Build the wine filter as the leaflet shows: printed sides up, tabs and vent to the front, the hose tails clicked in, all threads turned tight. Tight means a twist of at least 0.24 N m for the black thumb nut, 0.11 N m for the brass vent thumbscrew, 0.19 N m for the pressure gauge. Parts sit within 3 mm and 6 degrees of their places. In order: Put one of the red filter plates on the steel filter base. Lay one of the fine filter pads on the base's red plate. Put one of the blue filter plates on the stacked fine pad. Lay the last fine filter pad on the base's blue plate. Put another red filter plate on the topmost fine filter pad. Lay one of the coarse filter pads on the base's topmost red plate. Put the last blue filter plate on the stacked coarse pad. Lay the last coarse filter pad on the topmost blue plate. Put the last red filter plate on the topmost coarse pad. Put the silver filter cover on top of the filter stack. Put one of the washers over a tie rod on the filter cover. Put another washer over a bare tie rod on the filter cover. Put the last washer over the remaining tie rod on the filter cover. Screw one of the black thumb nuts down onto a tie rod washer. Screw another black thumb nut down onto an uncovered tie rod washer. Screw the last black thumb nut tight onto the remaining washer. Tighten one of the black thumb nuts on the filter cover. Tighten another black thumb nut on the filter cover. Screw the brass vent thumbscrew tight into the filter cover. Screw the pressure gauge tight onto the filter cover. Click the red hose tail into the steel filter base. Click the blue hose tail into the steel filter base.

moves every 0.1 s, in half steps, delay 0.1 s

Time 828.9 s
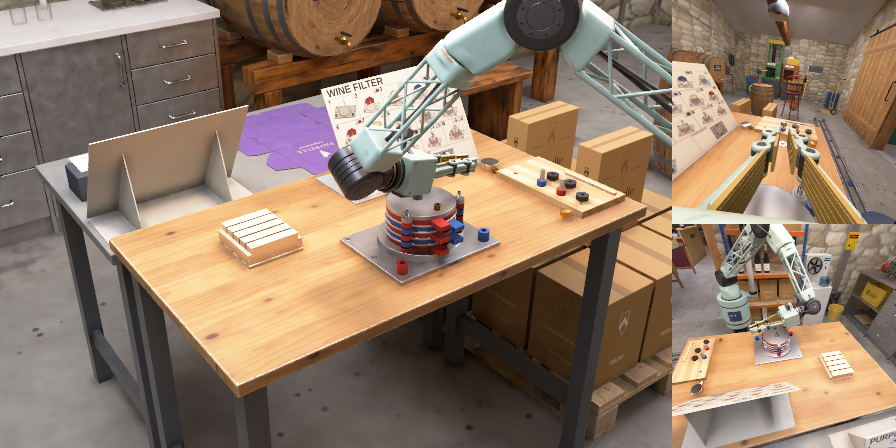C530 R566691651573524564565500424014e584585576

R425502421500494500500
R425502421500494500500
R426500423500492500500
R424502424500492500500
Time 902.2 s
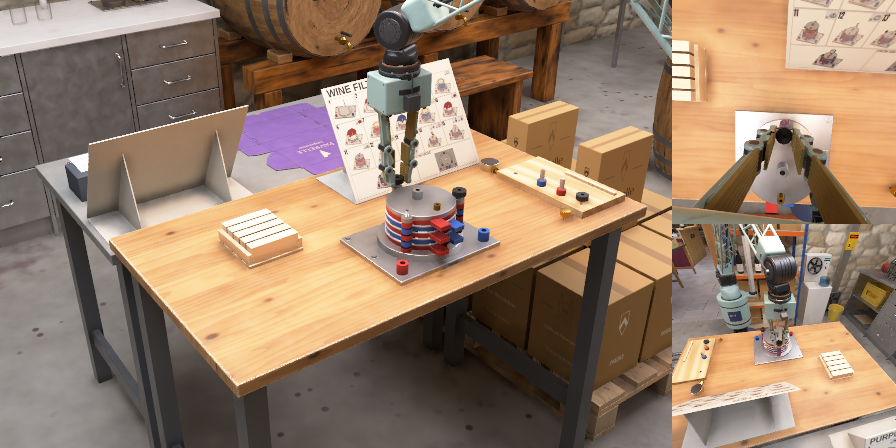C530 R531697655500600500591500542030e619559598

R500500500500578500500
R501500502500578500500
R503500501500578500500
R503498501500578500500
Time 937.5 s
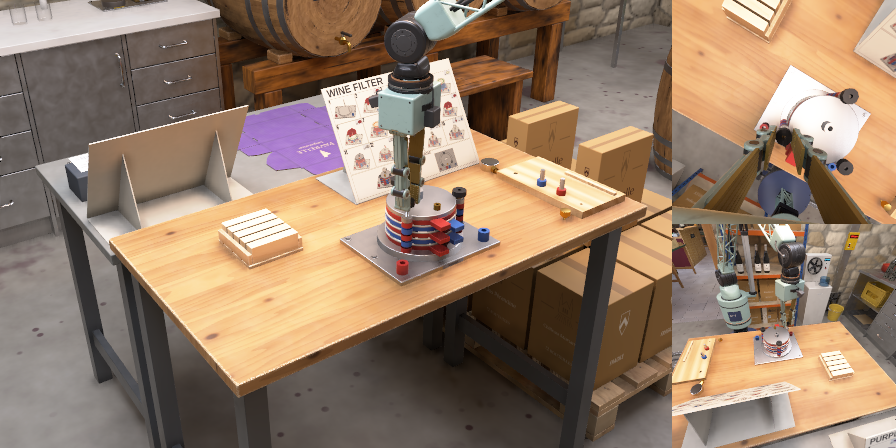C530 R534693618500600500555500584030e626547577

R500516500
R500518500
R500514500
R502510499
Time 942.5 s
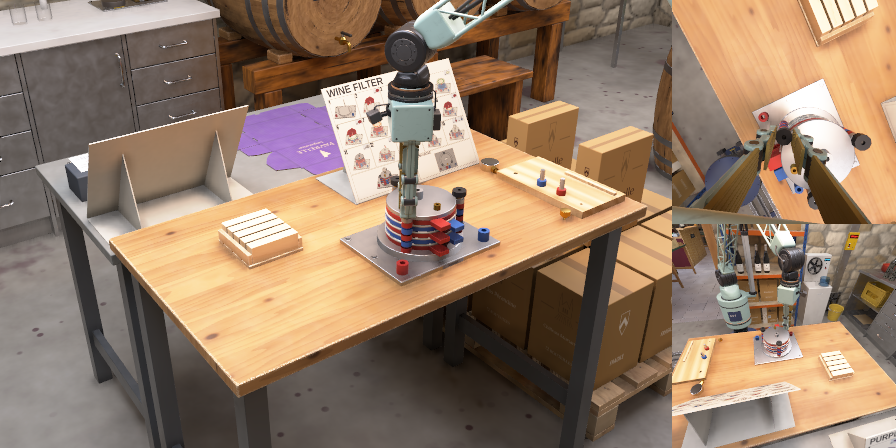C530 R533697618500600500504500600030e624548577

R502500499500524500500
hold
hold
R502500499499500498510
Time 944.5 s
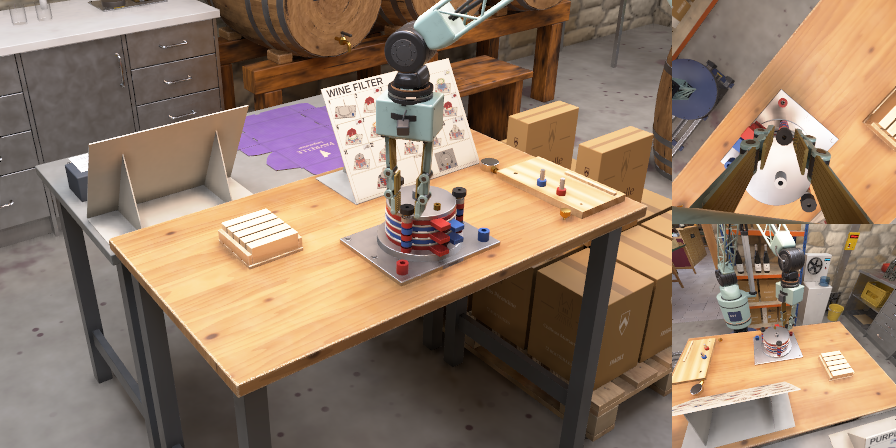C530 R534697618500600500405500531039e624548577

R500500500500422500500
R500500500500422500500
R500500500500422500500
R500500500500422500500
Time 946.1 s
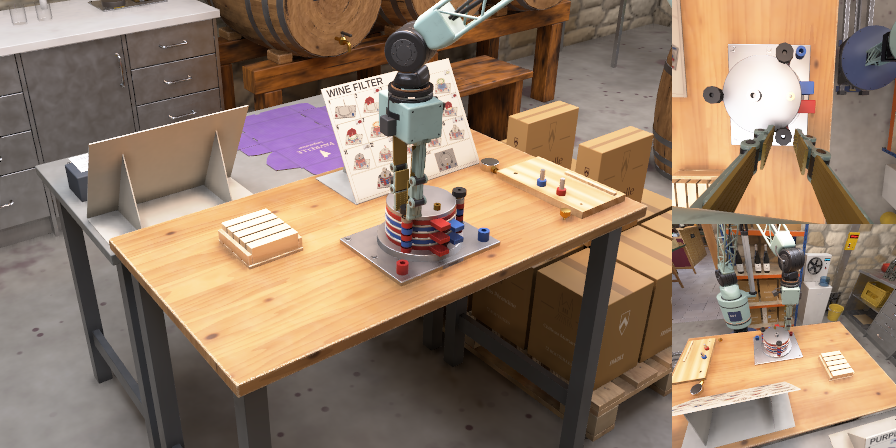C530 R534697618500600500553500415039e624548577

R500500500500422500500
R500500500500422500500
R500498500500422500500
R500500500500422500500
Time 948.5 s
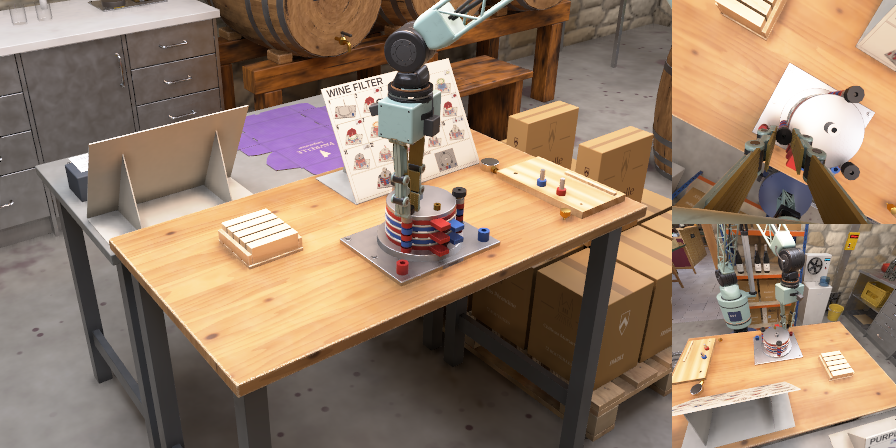C530 R534697618500600500563500578028e624548577

R500500500500578500500
R500498500500578500500
R500498500500578500500
R500498500500578500500
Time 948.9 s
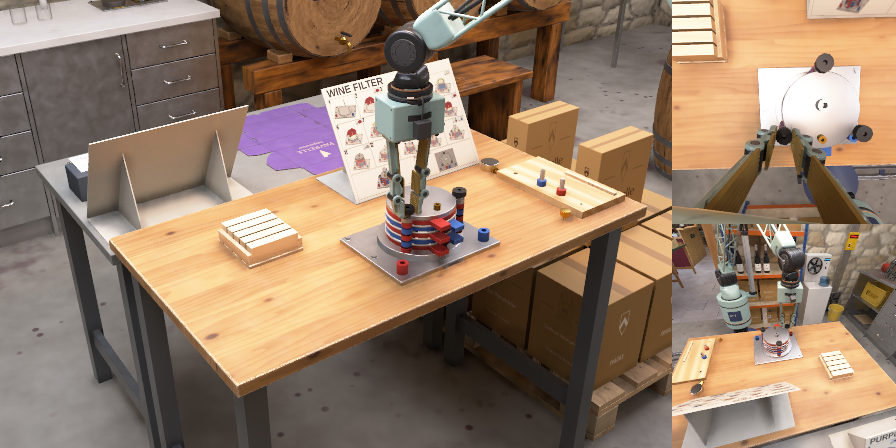C530 R534697618500600500594500535028e624548577

R500498500500578500500
R502498499500578500500
R502498499500578500500
R502498499500578500500
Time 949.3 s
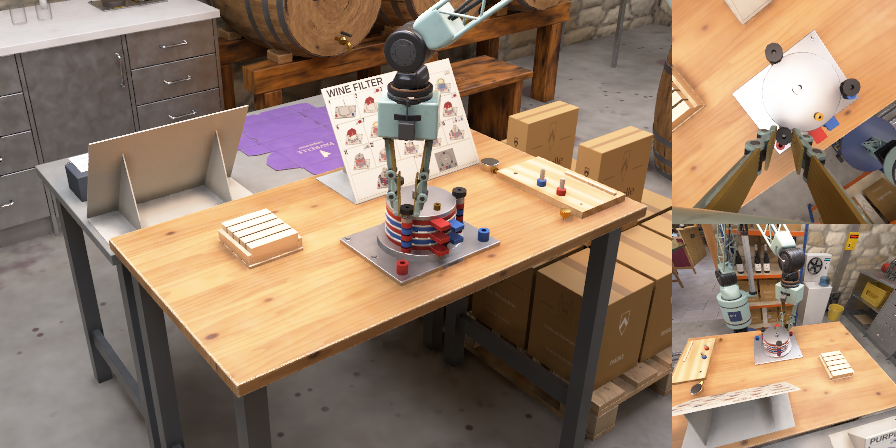C530 R533697618500600500595500468028e624548577

R502498499500578500500
R502498499500578500500
R502498499500578500500
R502498499500578500500
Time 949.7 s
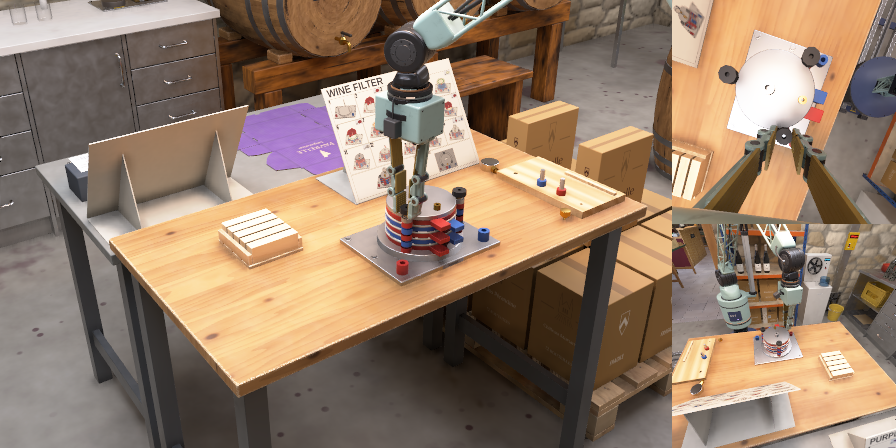C530 R533697618500600500559500419028e624548577

R502498499500578500500
R502498499500578500500
R503498498500578500500
R503498498500578500500
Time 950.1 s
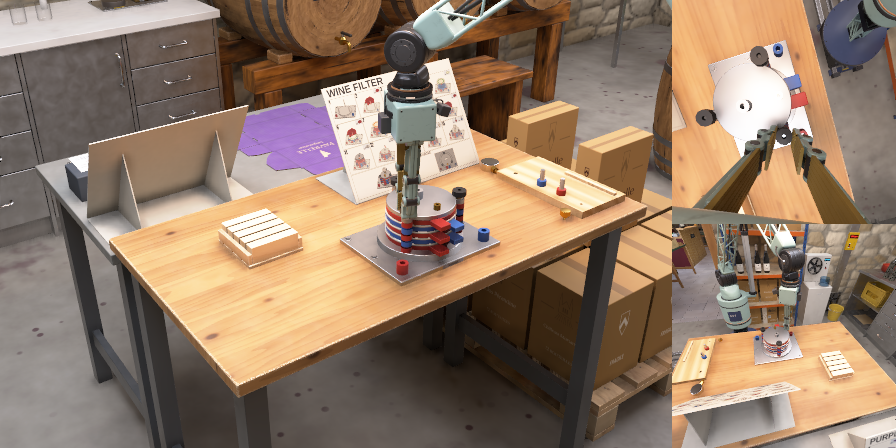C530 R533697618500600500509500400028e624548578

R503498498500578500500
R503498498500578500500
R503498498500578500500
R503498498499578498500
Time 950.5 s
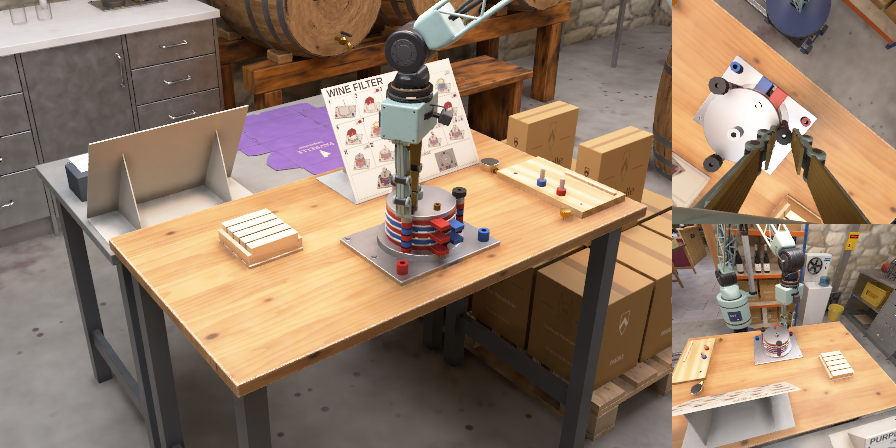C530 R533697618499600500450500413028e624548577

R502498496499578498500
R502498496499576498500
R502498496500578500500
R502498496500578500500
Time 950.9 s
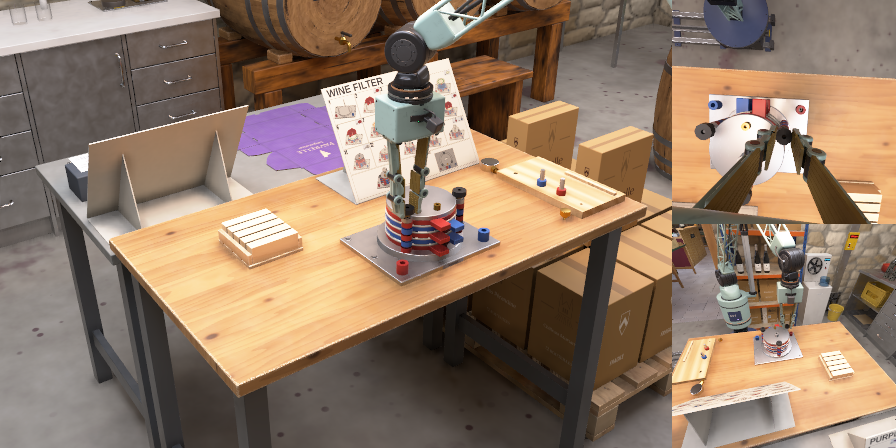C530 R533697618500600500410500457028e624548577

R502498496499578498500
R501498497497578499500
R501498497498578501500
R501498497500578500500
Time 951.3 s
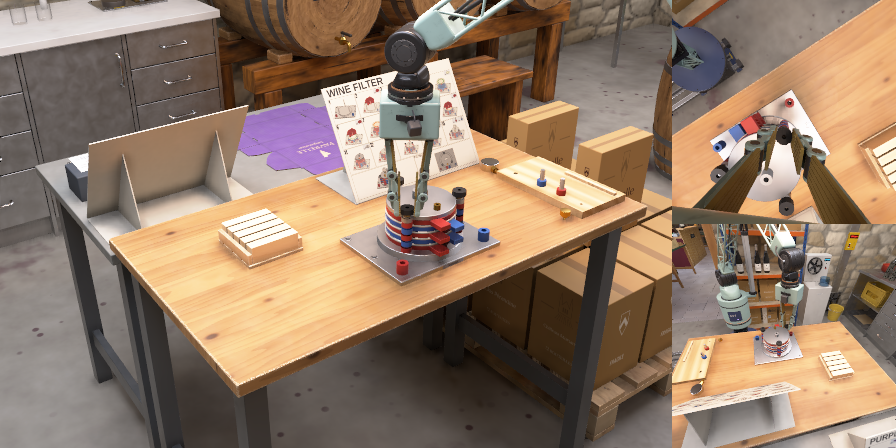C530 R534697618500600501401500516028e624548577

R501498497498578501500
R501498497498578501500
R501498497498578501500
R501498497498578501500
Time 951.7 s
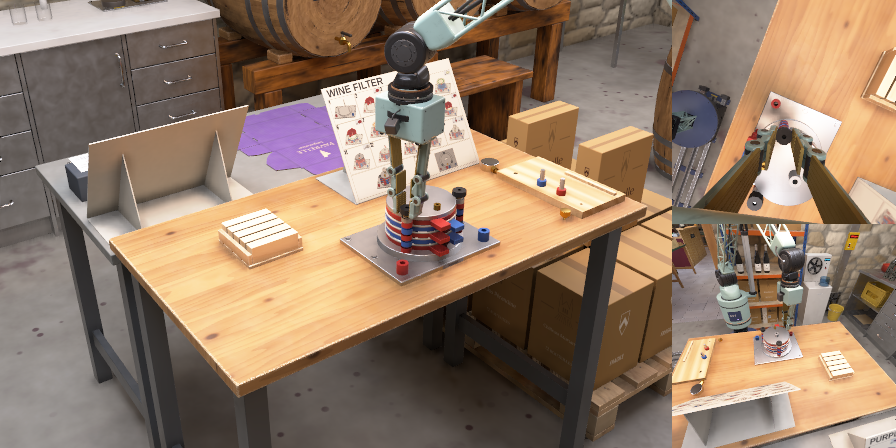C530 R534697618500600500429500570028e624548577

R501498497500578500500
R501496497500578500500
R499496498498578501500
R499496498498570501500
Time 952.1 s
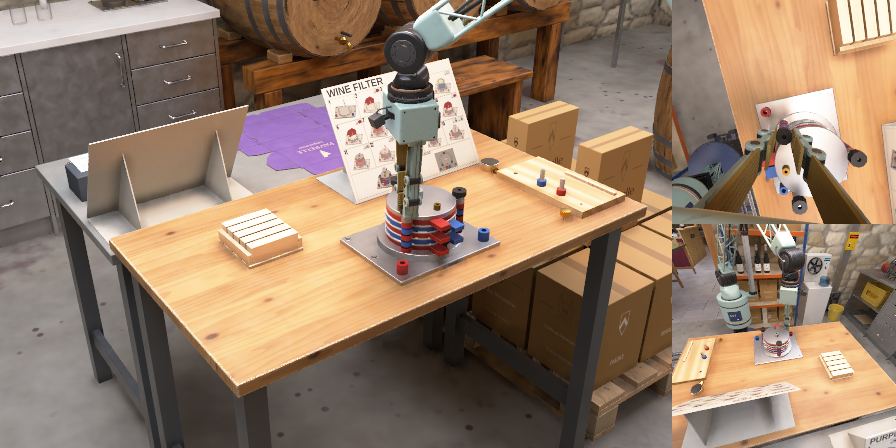C530 R534697618500600500490500599028e624548577

R499496498500556500500
R499496498500536500500
hold
hold
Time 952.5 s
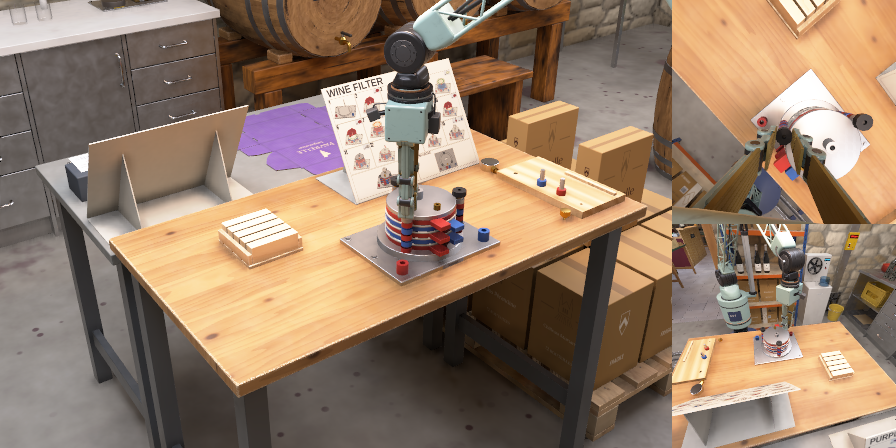C530 R534697618500600500525500597028e624548577

R499496498500500500510
hold
hold
hold
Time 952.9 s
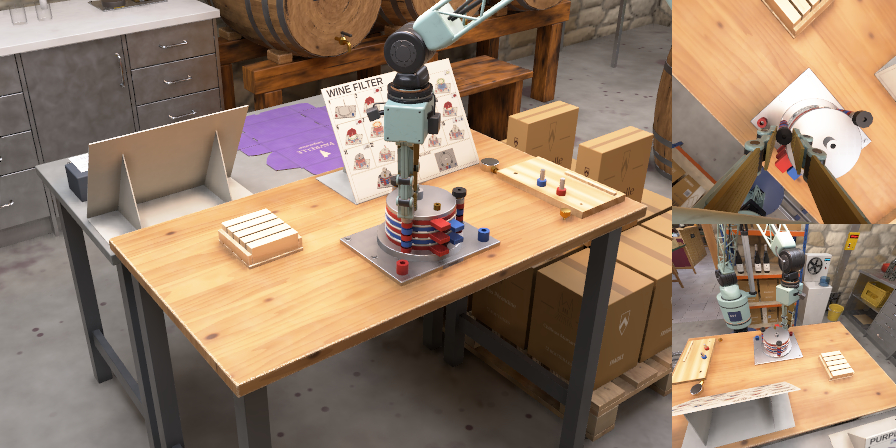C530 R534698618500600500527500596035e624548577

hold
R501502502500478500500
R501502502500446500500
R500500500500426500500
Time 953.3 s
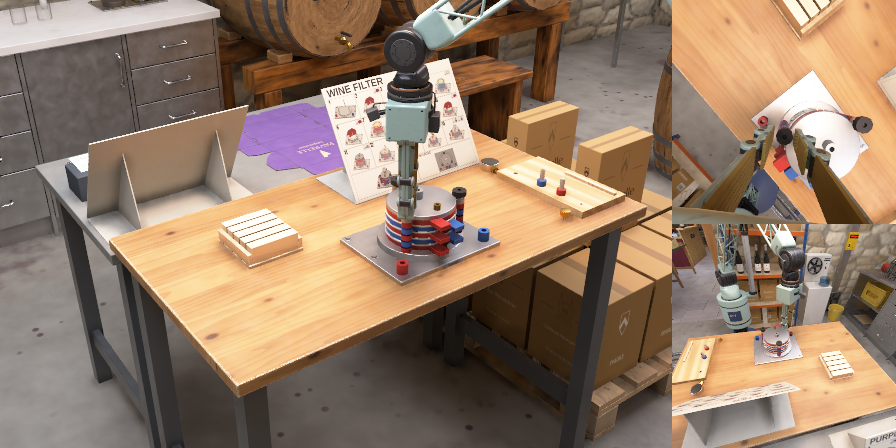C530 R534697618500600500507500600039e624548577

R500500500500420500500
R500500500500422500500
R500500500500422500500
R500500500500422500500
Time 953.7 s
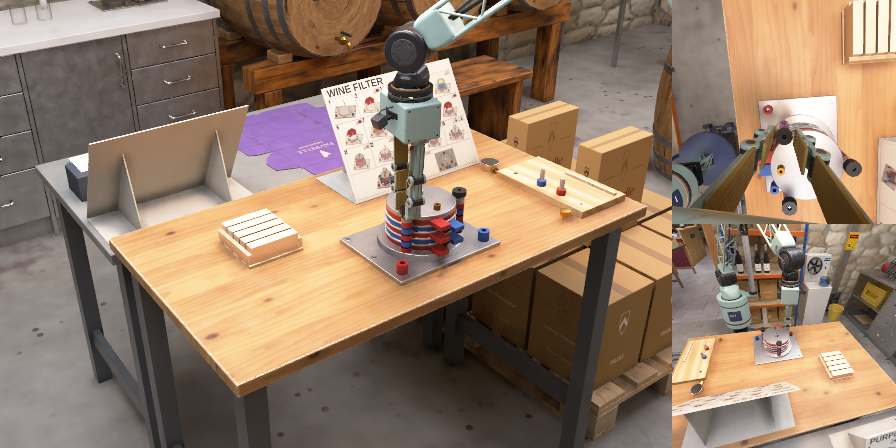C530 R534697618500600500455500589039e624548577

R500500500500422500500
R500500500500422500500
R500500500500422500500
R500500500500422500500
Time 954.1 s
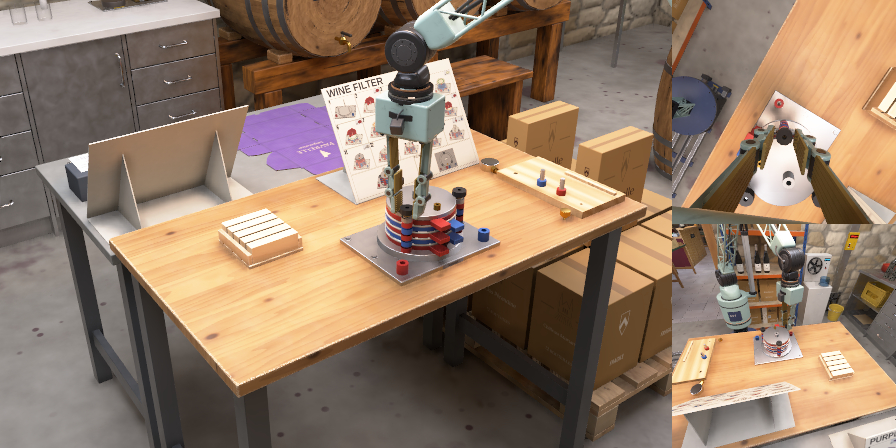C530 R534697618500600500412500547039e624548577

R500500500499422498500
R500500500499422498500
R500500500500422500500
R502500499500422500500
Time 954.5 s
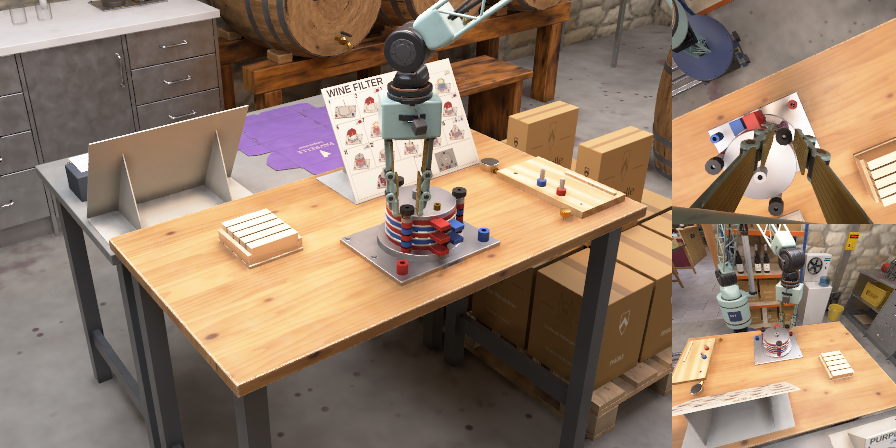C530 R534697618500600500401500487039e624548577

R500500500500422500500
R498500501500424500500
R500500500500424500500
R500500500500422500500
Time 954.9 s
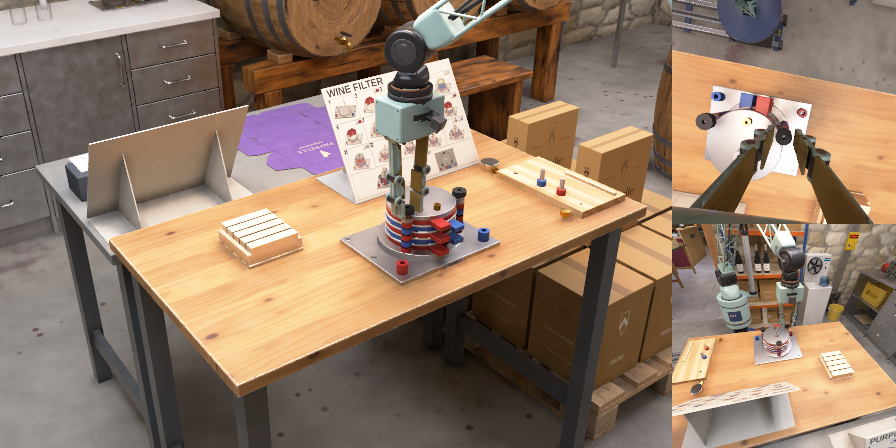C530 R534697618500600500431500427039e624548577

R500500500500422500500
R500500500500422500500
R500500500500422500500
R500500500500422500500
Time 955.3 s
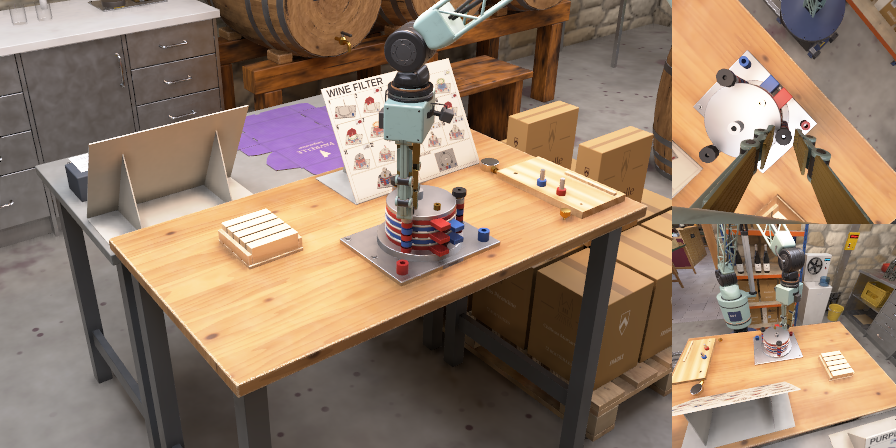C530 R534697618500600500478500402039e624548577

R500500500500422500500
R500500500500422500500
R500500500500422500500
R500500500500422500500
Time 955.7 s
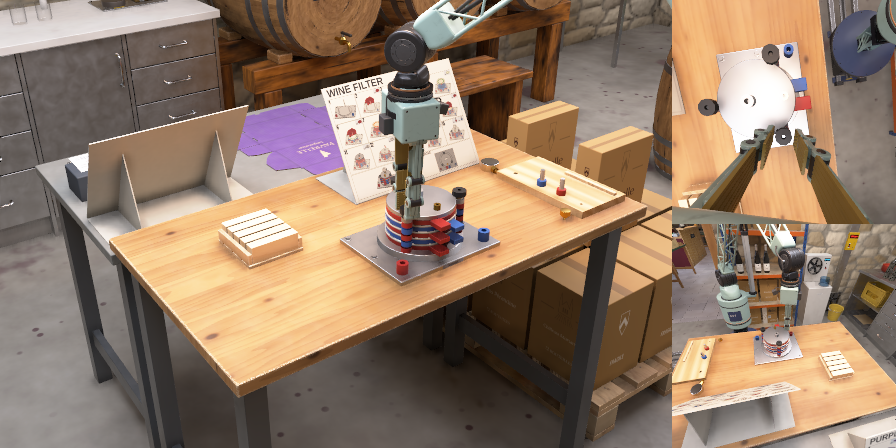C530 R534697618500600500538500407039e624548577

R500500500500422500500
R500500500500422500500
R500500500500422500500
R500500500500422500500
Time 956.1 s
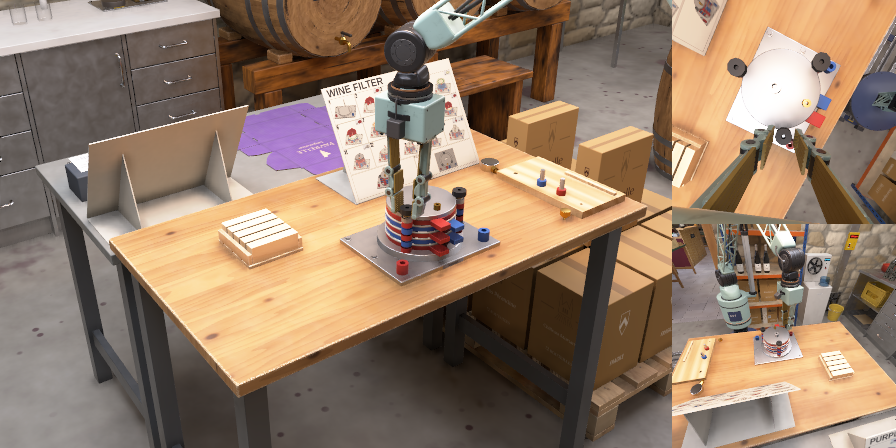C530 R534697618500600500584500446039e624548577

R500500500500422500500
R500500500500422500500
R500500500500424500500
R500500500500422500500
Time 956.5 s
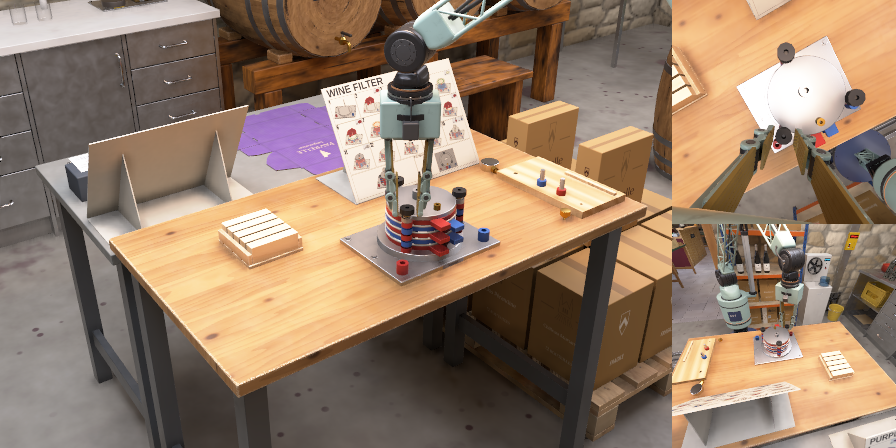C530 R534697618500600500600500504039e624548577

R500500500500422500500
R500500500500422500500
R500500500500424500500
R500500500500434500500
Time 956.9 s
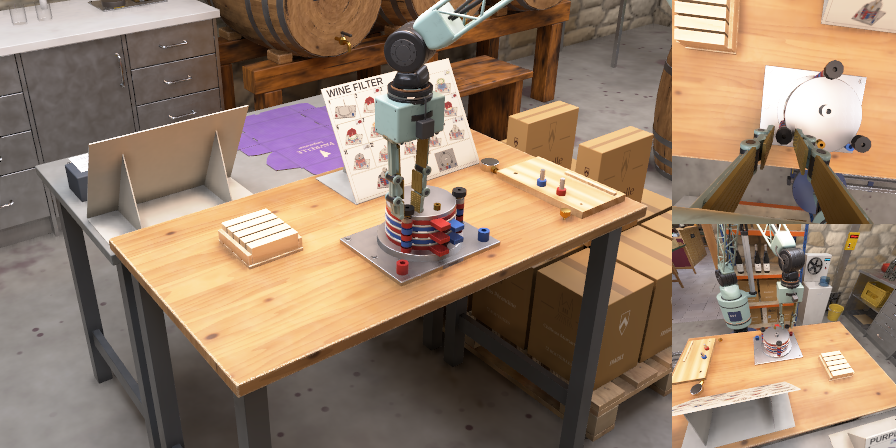C530 R534697618500600500579500561039e624548577

R500502500500446500500
R500502500500468500500
hold
hold
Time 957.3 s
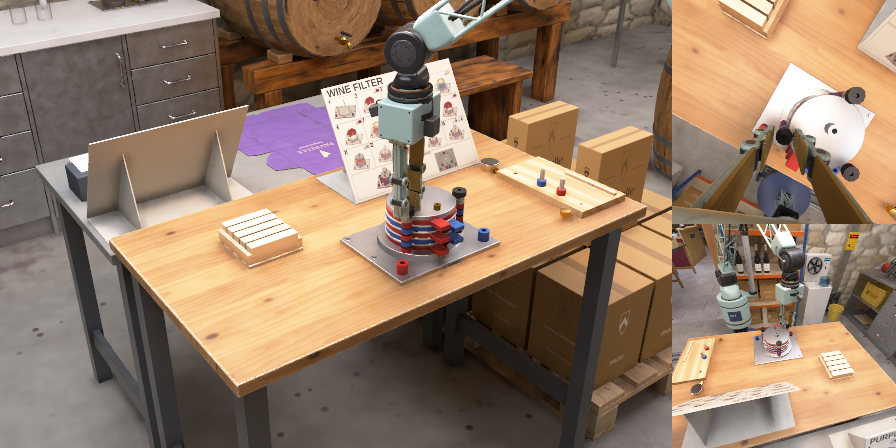C530 R534697618500600500554500584039e624548577

R500500500500500500481
hold
hold
hold
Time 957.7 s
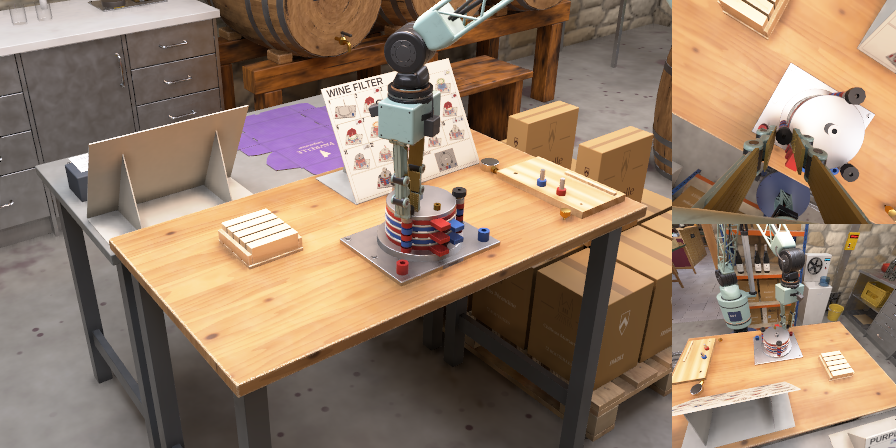C530 R534697618500600500554500584031e624548577

R500500500500504500500
R500500500500528500500
R500500500500560500500
R500500500500576500500
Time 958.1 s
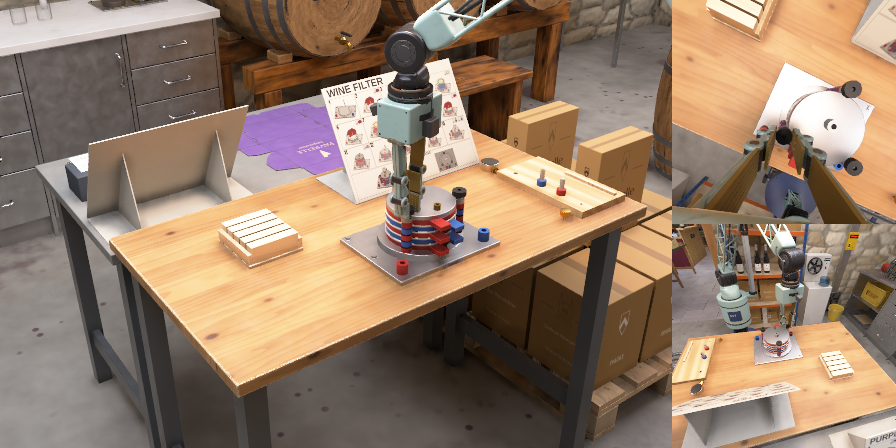C530 R534697618500600500567500574030e624548577

R500500500500578500500
R500500500500578500500
R500498500500578500500
R500498500500578500500
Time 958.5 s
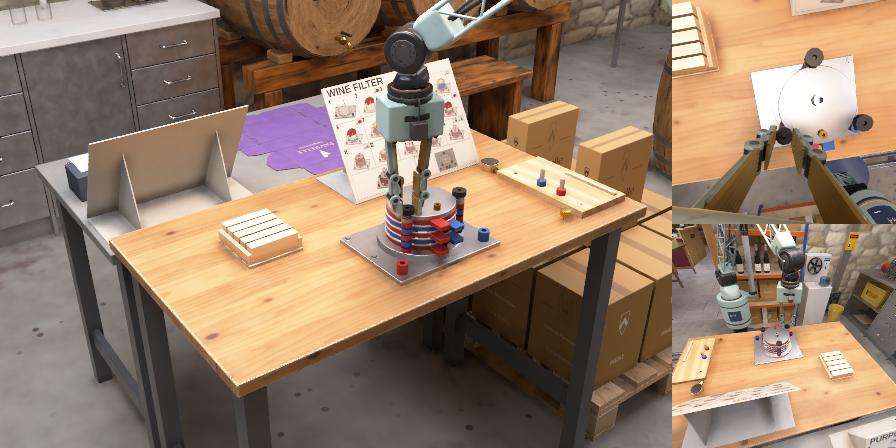C530 R534698618500600500597500522030e624548577

R500498500500578500500
R502498499500578500500
R502498499500578500500
R502498499500578500500
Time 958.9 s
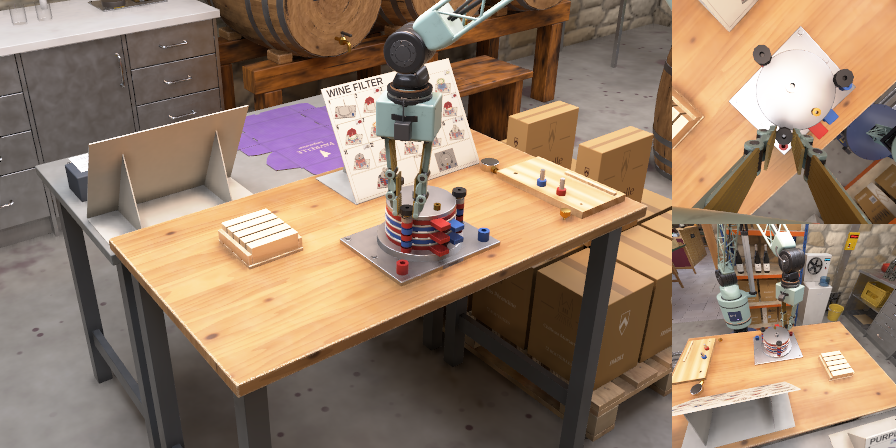C530 R533698618500600500593500462030e624548577

R503498501500578500500
R503498501500578500500
R502498499500578500500
R502498499500578500500
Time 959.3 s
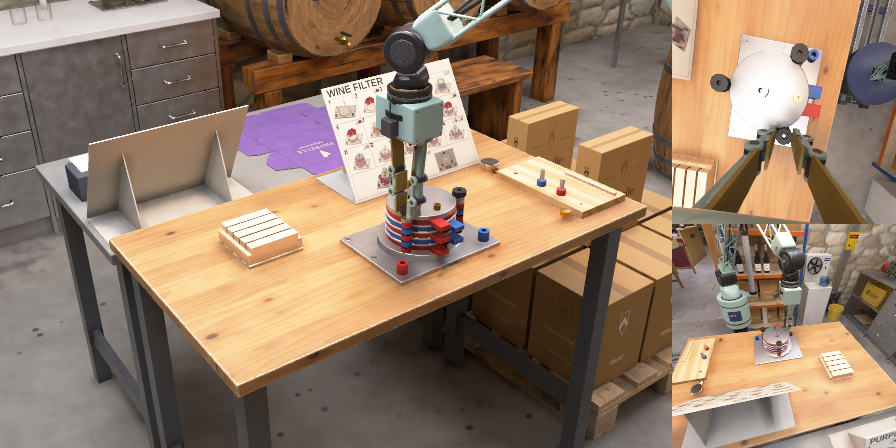C530 R533698618500600500554500416030e624548578

R503498498500578500500
R503498498500578500500
R503498498500578500500
R503498498500578500500
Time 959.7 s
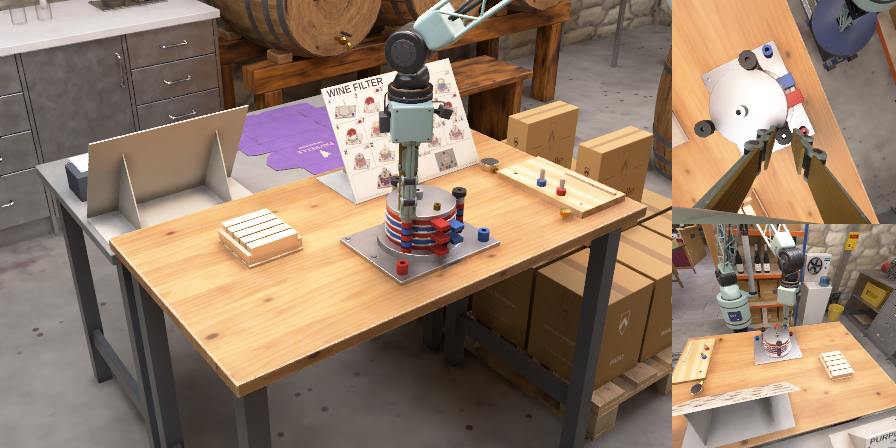C530 R533698618499600500488500401030e624548578

R503498498499578498500
R503498498499578498500
R503498498499576498500
R503498498499576498500
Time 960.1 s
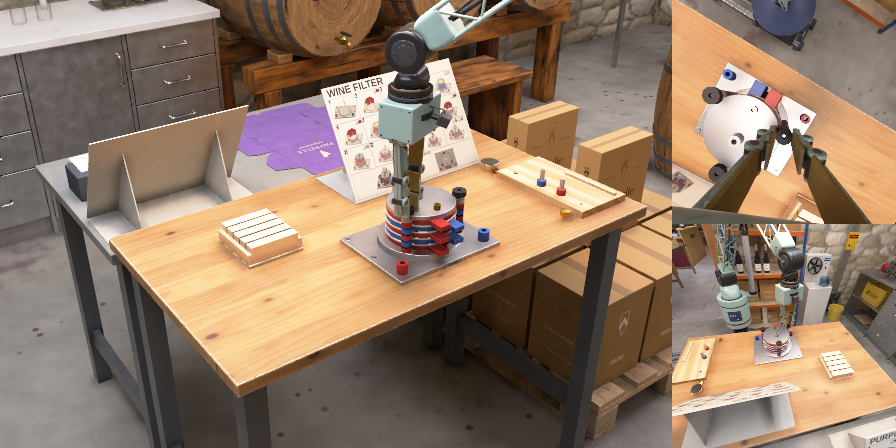C530 R533698618499600500439500421030e624548578

R502498496499578498500
R502498496499578498500
R502498496499578498500
R502498496499578498500
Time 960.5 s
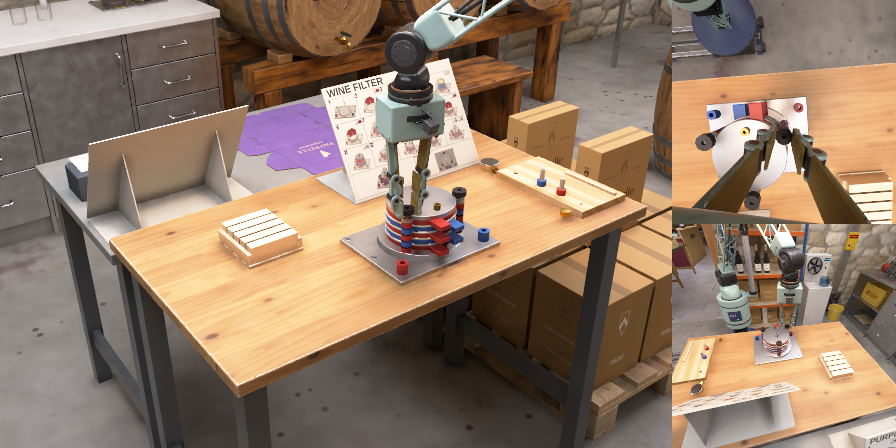C530 R533698618500600500405500469030e624548577

R502498496500578500500
R501498497500578500500
R501498497497578499500
R501498497498578501500
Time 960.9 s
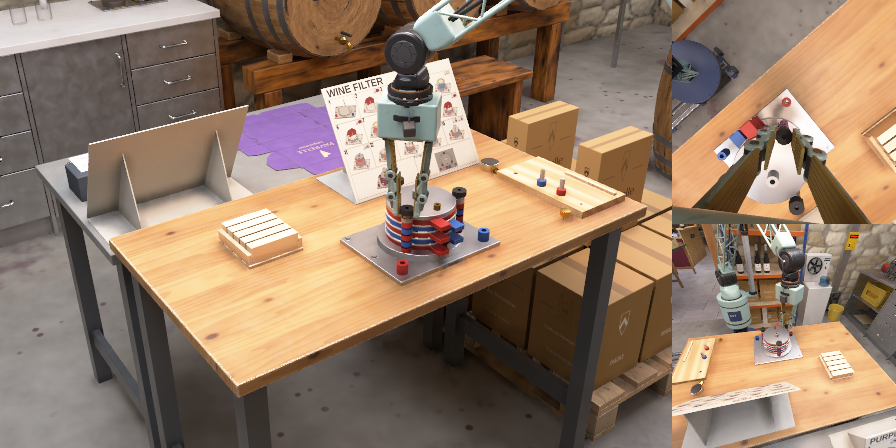C530 R534698618500600501405500530030e624548577

R501498497498578501500
R501498497500578500500
R501498497500578500500
R501498497498578501500
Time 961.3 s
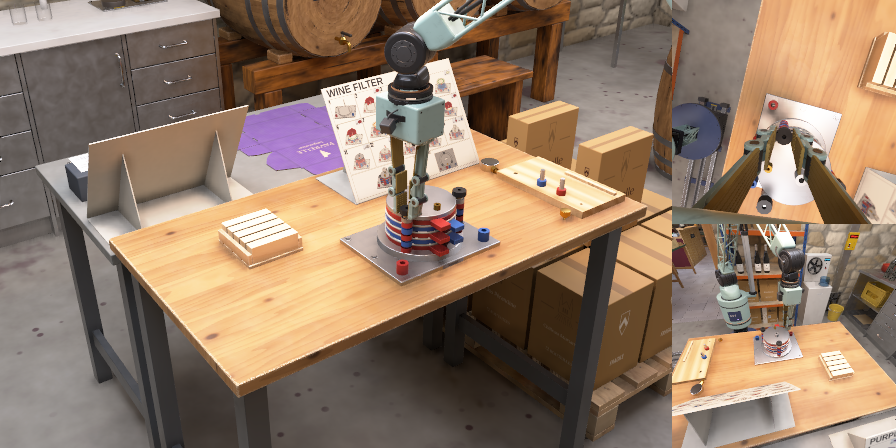C530 R534698618500600500439500579030e624548577

R501498497498578501500
R499496498500578500500
R499496498500576500500
R499496498500564500500
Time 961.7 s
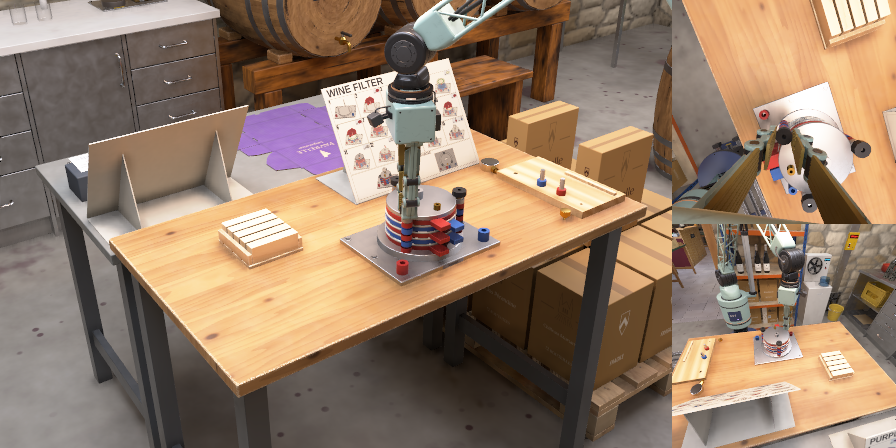C530 R534698618500600500495500600030e624548577

R499496498500550500500
R499496498500528500500
hold
hold
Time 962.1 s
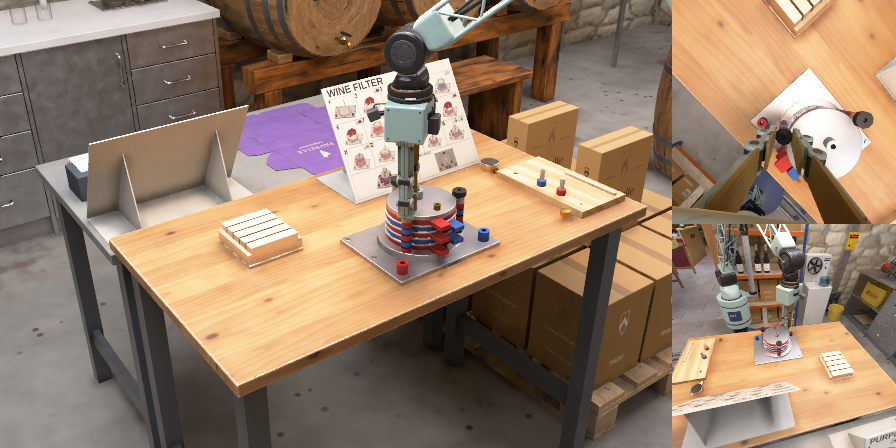C530 R534698618500600500526500596030e624548578

R499496498500500500510
R499496498500500500509
hold
hold
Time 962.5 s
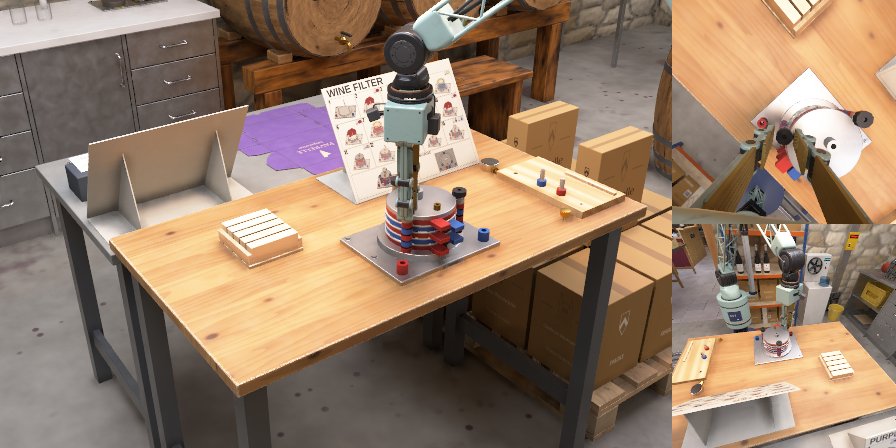C530 R534697618500600500527500596040e624548577

R501502502500494500500
R501502502500466500500
R500500500500436500500
R500500500500422500500
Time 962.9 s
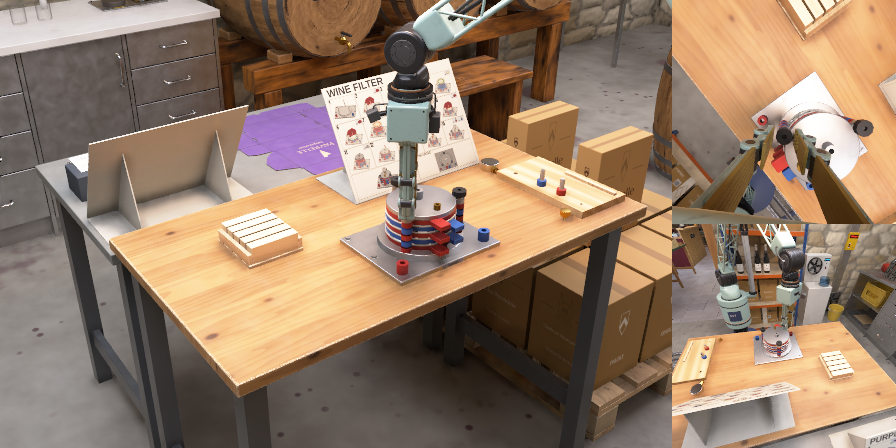C530 R534697618500600500509500600039e624548577

R500500500500420500500
R500500500500422500500
R500500500500422500500
R500500500500422500500
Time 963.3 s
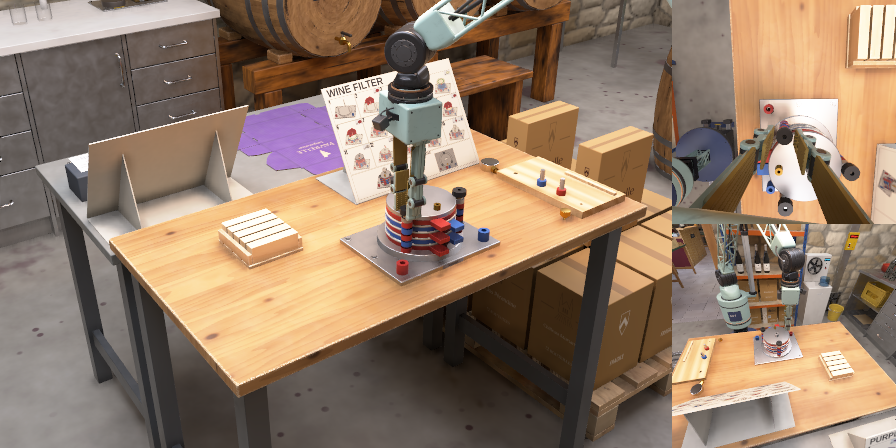C530 R534697618500600500449500586039e624548577

R500500500500422500500
R500500500500422500500
R500500500500422500500
R500500500500422500500
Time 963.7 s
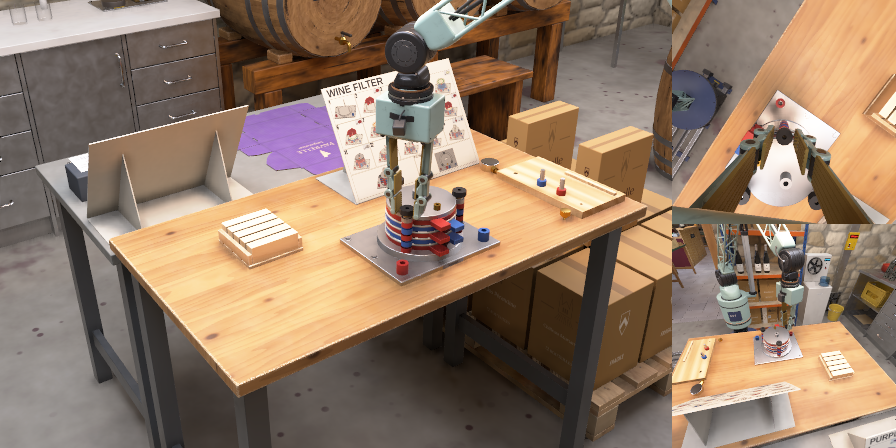C530 R534697618500600500409500541039e624548577

R500500500499422498500
R500500500499422498500
R500500500500422500500
R500500500500422500500
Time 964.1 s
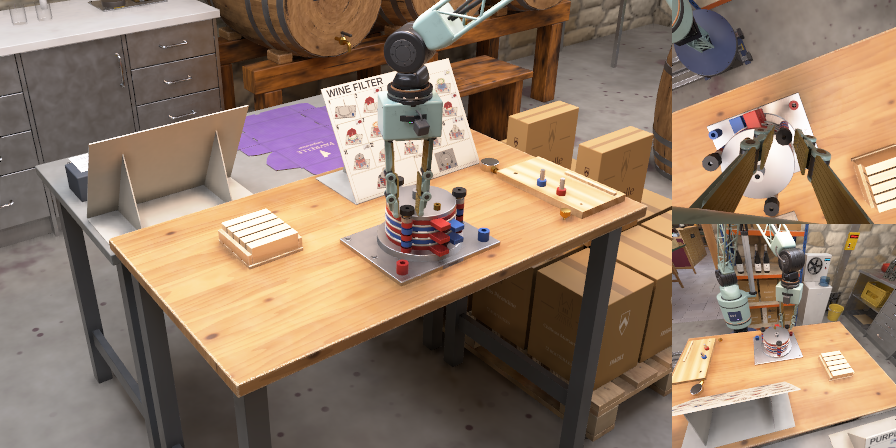C530 R534697618500600500402500481039e624548578

R500500500500424500500
R500500500500424500500
R500498500500422500500
R500500500500422500500
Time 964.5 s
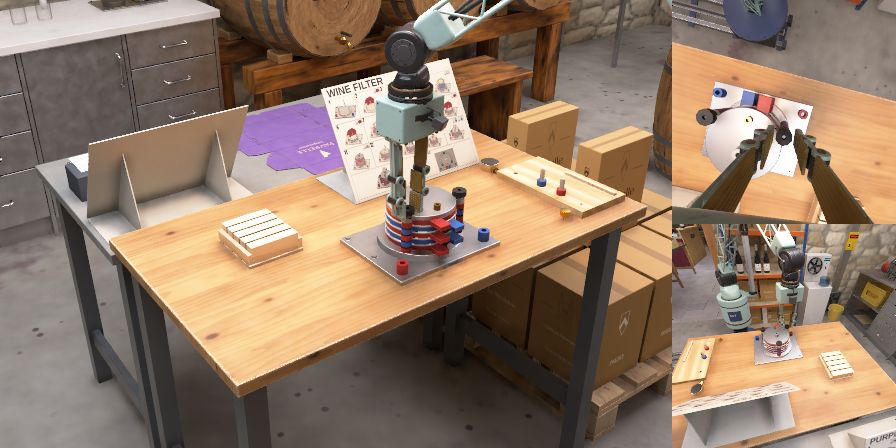C530 R534697618500600500430500429039e624548578

R500502500500422500500
R500500500500422500500
R500500500500422500500
R500500500500422500500
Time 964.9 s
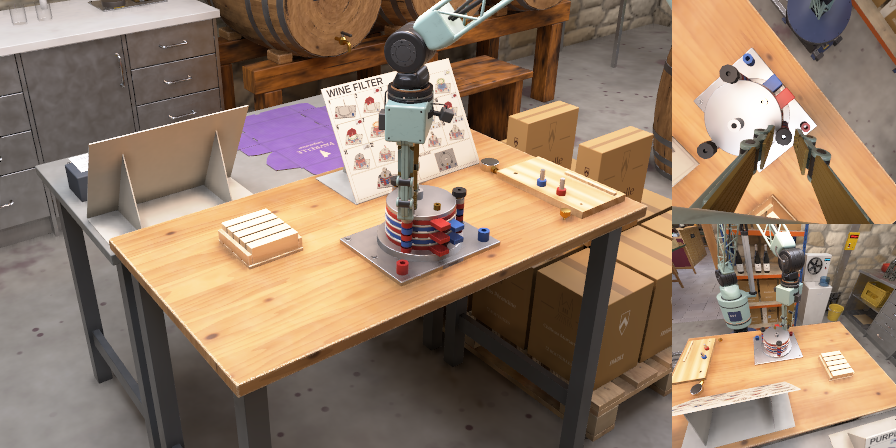C530 R534697618500600500484500401039e624548578

R500500500500422500500
R500500500500422500500
R500500500500422500500
R500500500500422500500
